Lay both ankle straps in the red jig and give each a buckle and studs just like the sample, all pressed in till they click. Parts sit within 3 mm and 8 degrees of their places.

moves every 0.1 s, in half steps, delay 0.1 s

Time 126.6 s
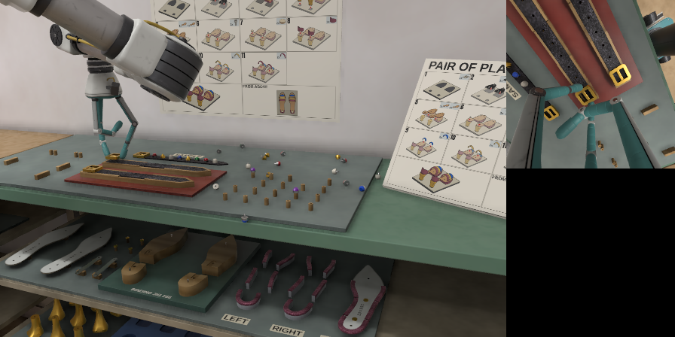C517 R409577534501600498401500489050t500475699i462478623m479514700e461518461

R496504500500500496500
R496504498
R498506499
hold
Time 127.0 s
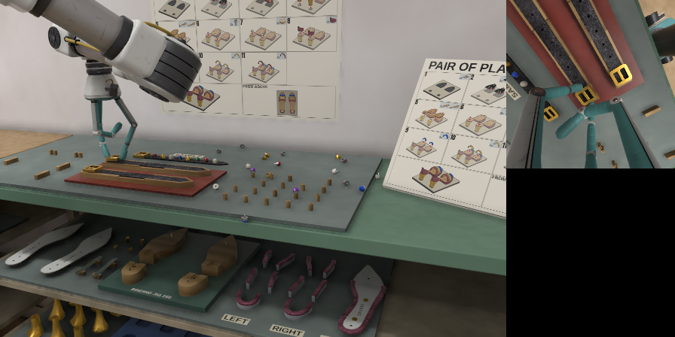C517 R409578534502600498401502489050t500475699i462478623m479514700e460518462

hold
Rt500501500m500498500
Rm499497500
Rt500503501m499495500
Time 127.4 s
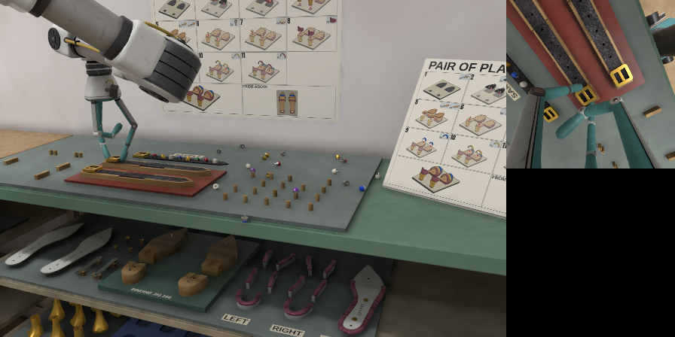C517 R409578534502600498401502489050t500474700i462478623m479514700e460518462

Rt500505500m499493500
Rt500506499m499492499
R498500499500502500500t500508497m500491499
hold
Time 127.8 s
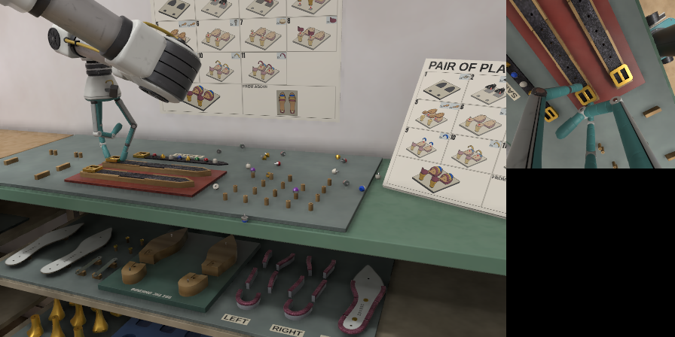C517 R409578534502600498401502489051t500475700i462478623m477513700e460518462

hold
hold
hold
R497502501
hold
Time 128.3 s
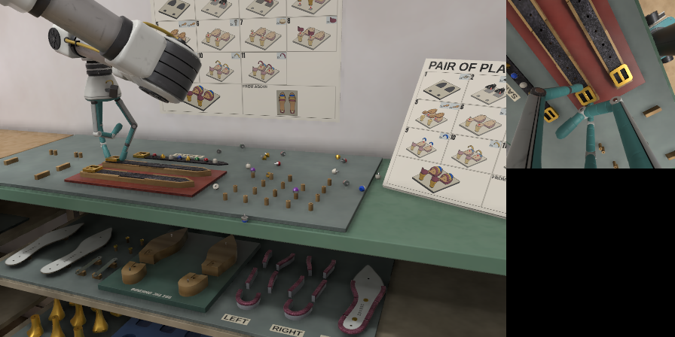C517 R409579534502600498401502490050t500476699i462478623m477513700e460518462

hold
hold
Rt500501500m503499500
Rm504498500
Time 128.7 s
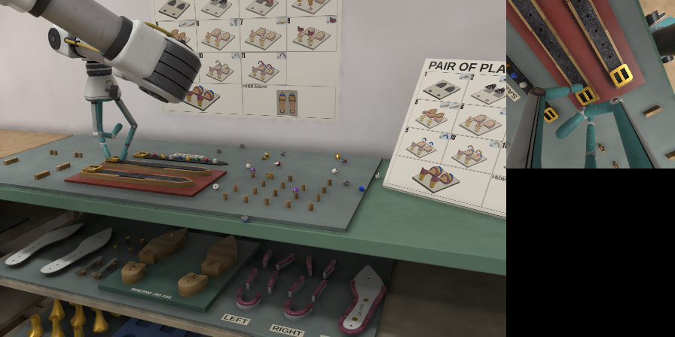C517 R409579534502600498401502490050t500475699i462478623m477513699e460519462

Rm506497500
R496502498m506495500
Rt500504500m506493500
Rt500506499m506492499
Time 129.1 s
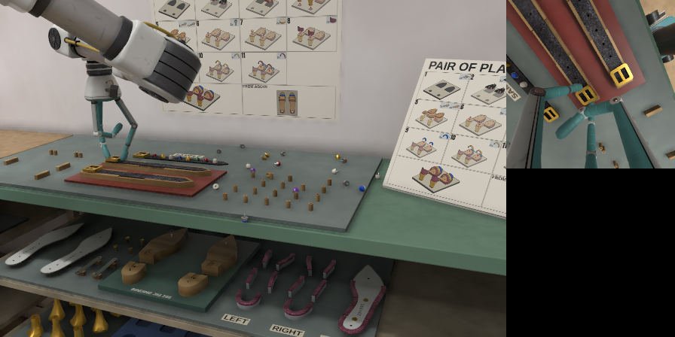C517 R409578534502600498401502490051t500474700i462478623m479514700e460519462

Rt500508499m505491499
Rt500503498m503493499
Rt500491499m490501500
Rm488502500
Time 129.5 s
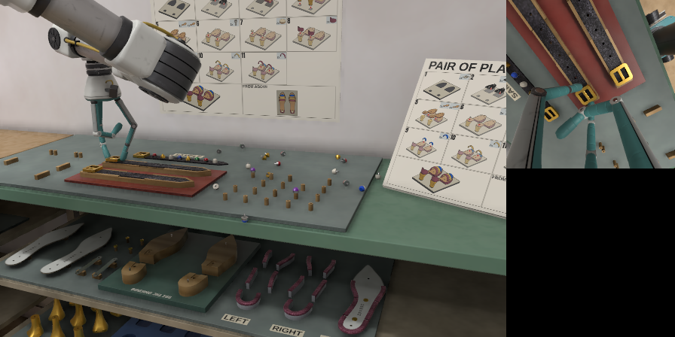C517 R409578534502600498401502490050t500474700i462478623m479513700e460519462

Rt500488500m488504500
Rt500492500m487508501
Rt500497501m487512502
Rt500501501m491512502
